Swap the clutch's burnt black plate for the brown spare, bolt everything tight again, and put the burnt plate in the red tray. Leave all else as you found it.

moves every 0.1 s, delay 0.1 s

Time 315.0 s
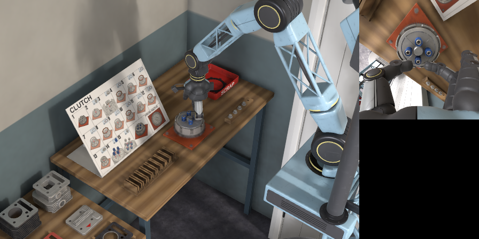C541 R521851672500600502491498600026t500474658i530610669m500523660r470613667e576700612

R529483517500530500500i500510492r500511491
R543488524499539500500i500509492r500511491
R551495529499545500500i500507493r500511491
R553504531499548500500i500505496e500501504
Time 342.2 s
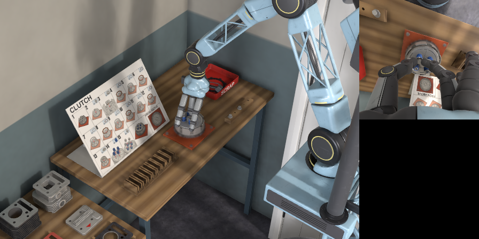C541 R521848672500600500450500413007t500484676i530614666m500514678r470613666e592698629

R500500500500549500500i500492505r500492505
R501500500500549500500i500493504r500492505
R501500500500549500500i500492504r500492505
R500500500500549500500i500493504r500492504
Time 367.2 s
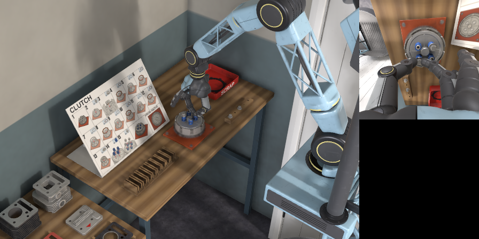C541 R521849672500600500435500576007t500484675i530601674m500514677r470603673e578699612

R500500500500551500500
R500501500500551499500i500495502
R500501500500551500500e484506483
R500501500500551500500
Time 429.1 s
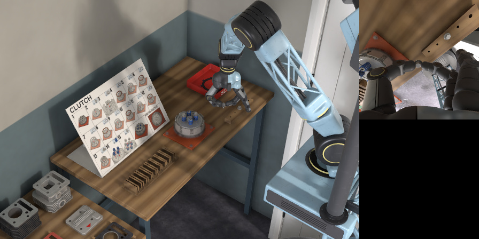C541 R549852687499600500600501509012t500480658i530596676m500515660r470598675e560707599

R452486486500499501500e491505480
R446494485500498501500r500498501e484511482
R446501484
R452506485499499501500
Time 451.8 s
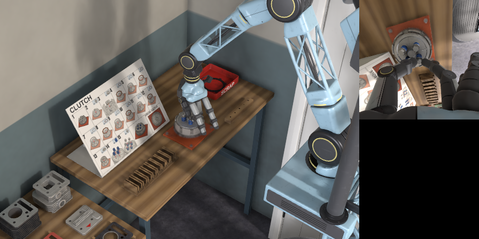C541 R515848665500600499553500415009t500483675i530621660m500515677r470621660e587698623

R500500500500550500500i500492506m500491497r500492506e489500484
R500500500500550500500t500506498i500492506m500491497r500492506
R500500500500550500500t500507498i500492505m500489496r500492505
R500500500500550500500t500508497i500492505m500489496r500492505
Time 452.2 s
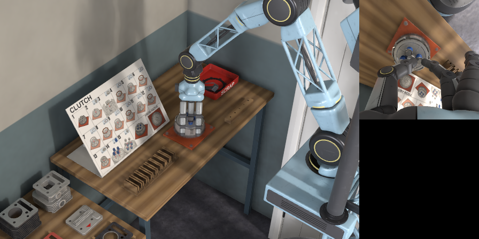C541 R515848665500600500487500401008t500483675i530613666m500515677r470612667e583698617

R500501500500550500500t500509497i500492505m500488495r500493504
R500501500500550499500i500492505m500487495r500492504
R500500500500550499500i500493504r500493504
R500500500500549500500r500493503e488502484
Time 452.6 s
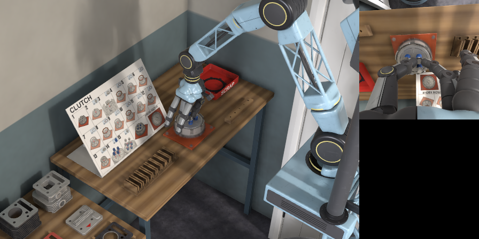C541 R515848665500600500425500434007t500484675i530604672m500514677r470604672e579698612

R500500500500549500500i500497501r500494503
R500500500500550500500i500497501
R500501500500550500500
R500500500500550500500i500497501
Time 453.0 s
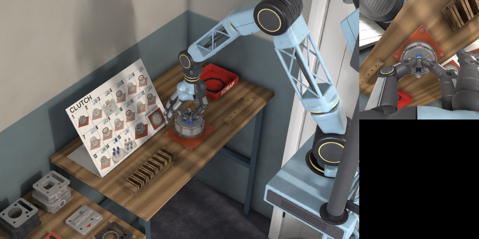C541 R515848665500600500400500498007t500484675i530598675m500514677r470596676e575699606

R500500500500550499500
R500501500500550499500e486506482
R500501500500551500500
R500501500500551500500
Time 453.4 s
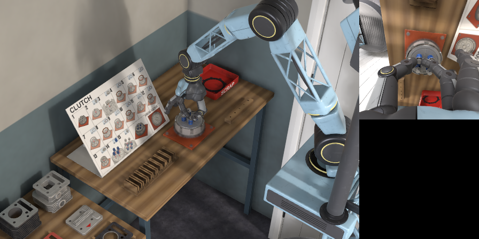C541 R515848665500600500423500564007t500484675i530595676m500514677r470595676e570700600

R500501500500552500500
R500501500500552500500e484508480
R500501500500552500500
R500501500500552500500
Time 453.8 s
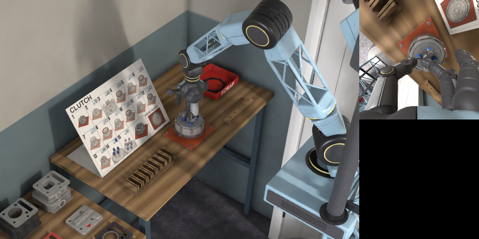C541 R515848665500600500486500599007t500484675i530595676m500514677r470595676e565703592

R500501500500552500500
R500501500500552500500e481513479
R500501500499552499500
R500501500499552499500
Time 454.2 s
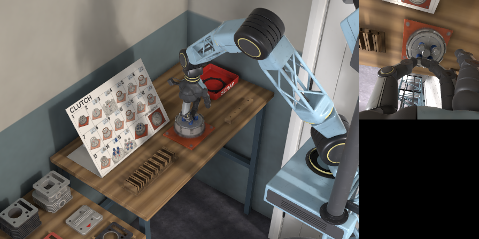C541 R515848665500600500556500583007t500484676i530595676m500514677r470595676e558707584

R500501500500552500500
R500501500500551500500e481518477
R500501500500550500500
R500501500500543500500
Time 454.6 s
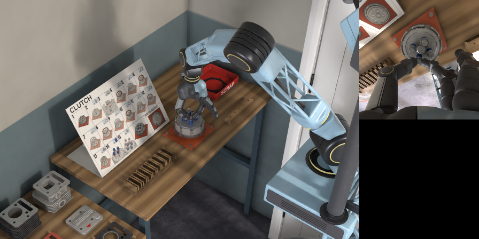C541 R515848665500600500597500524007t500484676i530595676m500514677r470595676e551713576

R501501500500525500500
hold
hold
R500499500t500508497m500490497
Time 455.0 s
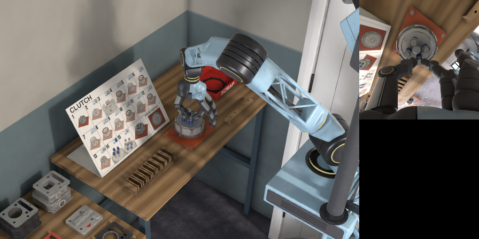C541 R515848665500600500599500484007t500484676i530595676m500514677r470595676e546718571

R500498501t500503499m500496499
R501496501t500499500m500500499
R501495500500496500500m500500499
R501496500500480500500t500499500m500500499
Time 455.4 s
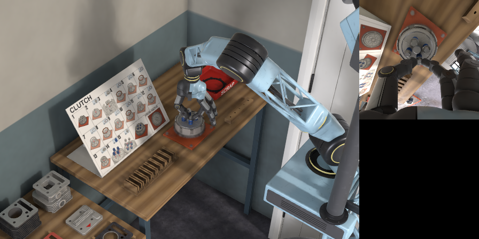C541 R515847665500600500599500485009t500483676i530595676m500515677r470595676e547718571

R500499500500461500500t500499500m500501500
R500500501500451500500e517483519
R500499500500448500500t500498500i500502499r500502499
R500499499500448500500
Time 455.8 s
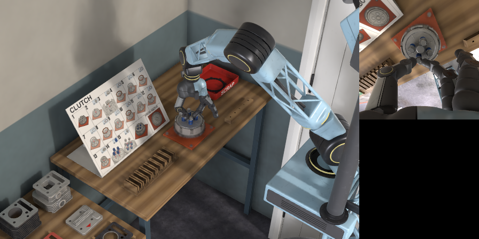C541 R515847665500600500593500538010t500482676i530595676m500515677r470595676e552712576

R500499500500449501500
R500500500500449501500i500503499r500503499e517487520
R500500500500449500500i500514492m500501501r500515492
R500500500500449500500t500499500i500517490m500502501r500519489
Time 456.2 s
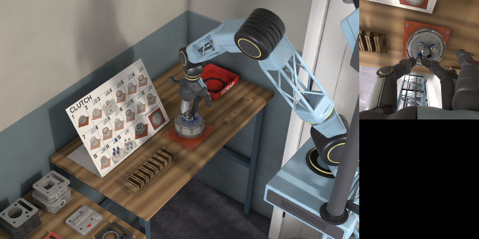C541 R515847665500600500544500590012t500481676i530598675m500516677r470598675e560706585

R500499501500449500500i500516490r500516490
R501499500500449500500i500513491r500512491
R500500500500449500500i500510492r500509492
R500500500500449500500i500509493r500508493e512494516
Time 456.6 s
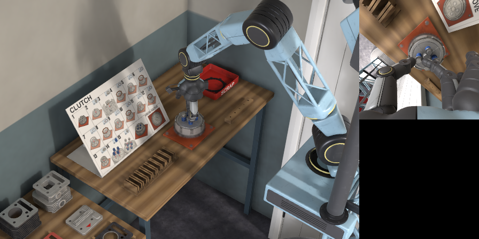C541 R515847665500600500473500596014t500480676i530617663m500517678r470617663e566702593

R500500501500449500500
R500500499500449500500i500504497
R501500500499449500500
R501499500499449500500r500501499
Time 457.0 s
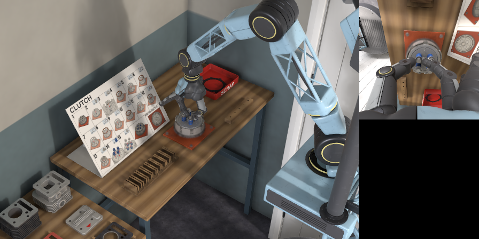C541 R515847665500600500416500554014t500480676i530624657m500517678r470624658e571700599

R500500500500450500500e510497513
R500500500500451501500
R500500500500451500500
R500499501500451500500
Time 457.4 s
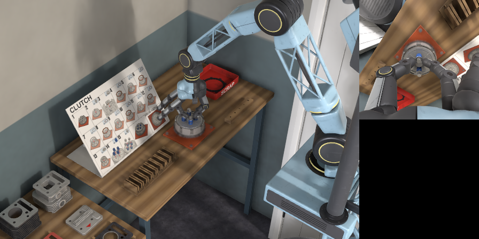C541 R515847665500600500401500486014t500480676i530625657m500517678r470624657e576698605

R500500500500451500500
R500500500500451500500e508499511
R501500500500451500500
R500500499500451500500
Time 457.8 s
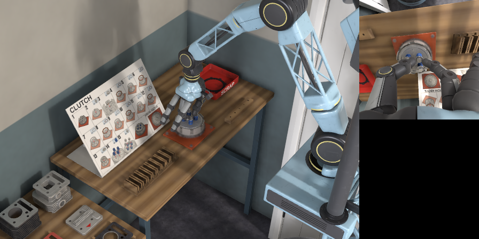C541 R515847665500600500433500425014t500480676i530625657m500517678r470625657e580698611

R500500500500451500500
R500500501500451500500
R500501500500451500500
R500501500500452500500
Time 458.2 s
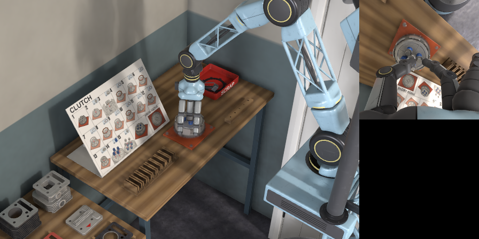C541 R515847665500600500497500400014t500480676i530625657m500517678r470625657e583697616

R500503500500465500500
R500504501500484500500e499502504
R500505500e497502500
Re498501499
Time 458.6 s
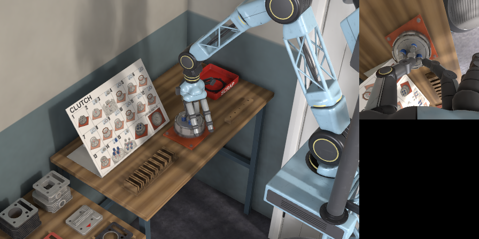C541 R515848665500600500537500407014t500480676i530625657m500517678r470625657e585698620

hold
Rm500501500
hold
Rt500502500m500498500
R500499500500499500500t500505500m500495500
hold
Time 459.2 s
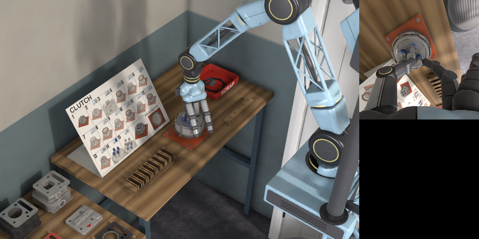C541 R515849665500600500536500407014t500480676i530625657m500518678r470625657e585698620

Rt500505500m500501500
Rt500501499m500497499
Rt500504498i500496503m500491497r500497503
R501501500500506500500t500505498i500493506m500488496r500493506
R501500500500524500500t500507498i500493506m500488496r500493506
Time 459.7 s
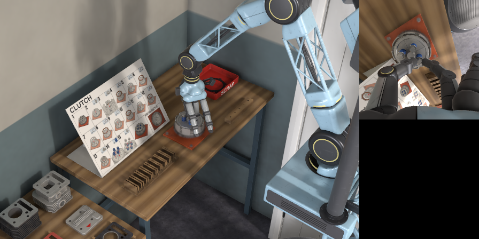C541 R515848665500600500537500407009t500483676i530623658m500515678r470624658e585698620

R500500500500540500500t500507497i500492506r500492506
R500501500500548500500i500492506m500489496r500492506
R500501500500549500500t500508497i500492506m500488495r500492506
R500500500500550500500t500509497i500492505m500487495r500492505e489500485
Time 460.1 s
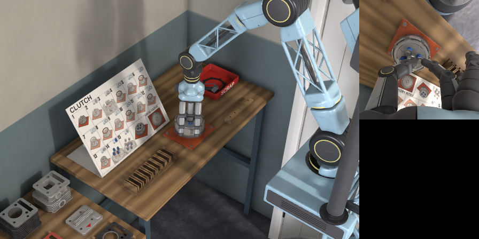C541 R515848665500600500482500402007t500484676i530614666m500514678r470614665e583698617

R500500500500550500500t500509496i500492505m500486494r500492505
R500501500500549500500i500492505r500492505
R501501500500549500500i500492505r500492505
R500500500500549500500i500492504r500492505
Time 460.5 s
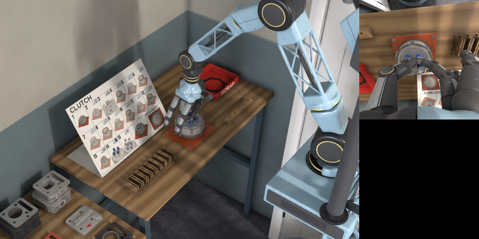C541 R515848665500600500423500436007t500484676i530605672m500514678r470605671e579698612

R500500500500549500500e489502483
R500500500500550500500
R500500500500551499500i500496501
R500500500500551499500
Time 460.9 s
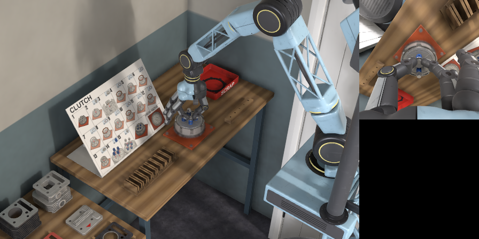C541 R515848665499600500400499502007t500484675i530597675m500514677r470598675e575699606

R500500500500551500500
R500500500500551500500
R500500500500551500500e485506481
R500500500500551499500
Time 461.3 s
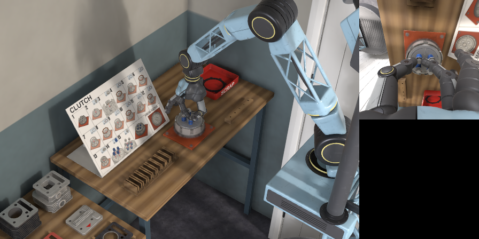C541 R515848665500600500426500568007t500484675i530594676m500514677r470598676e570700600

R500500499500551499500
R500501500500551500500
R500501500500551500500
R500500500500551500500e483511480
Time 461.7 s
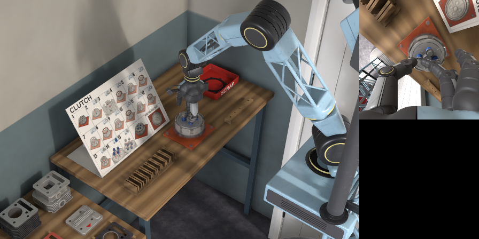C541 R515848665500600500490500599007t500484675i530594676m500514677r470598676e564703592

R500501500500551500500
R500501500500551500500
R500500500500551500500
R500501500499552499500e481516478
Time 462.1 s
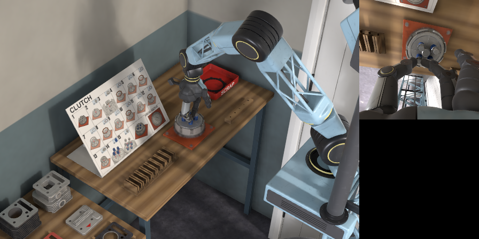C541 R515848665500600500558500581007t500484675i530594676m500514677r470598676e558707584

R500501500500552500500
R500501500500551500500
R500501500500551500500e480519479
R500501500499548500500
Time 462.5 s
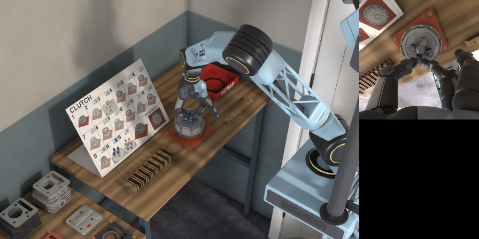C541 R515848665500600500598500522007t500484675i530594676m500514677r470598676e551714575

R500501500500531500500
R500501501500512500500
hold
hold
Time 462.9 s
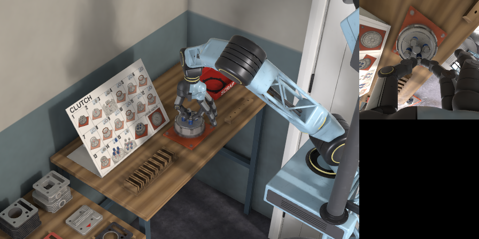C541 R515848665500600500599500484007t500484675i530594676m500514677r470598676e546719570

R500499500t500507497m500491497
R500498500t500502499m500497499
R500496500t500499500m500500499
R500495500500497500500m500500499
R501496500500480500500t500499500m500500499
R500499500500461500500t500498500m500501500e514485514
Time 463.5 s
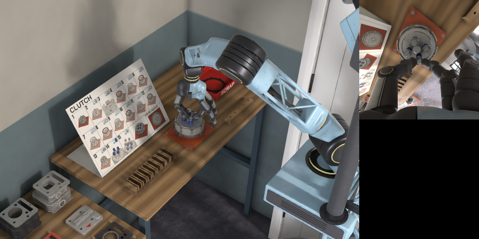C541 R515847665500600500599500486009t500483675i530594676m500515677r470598676e546718570

R501499501500450500500i500504498r500503498
R500499501500448500500i500507497r500506497
R500499500500449500500t500499500i500510496r500509495
R500500500500449501500t500499500i500513493m500502501r500513492e518485520
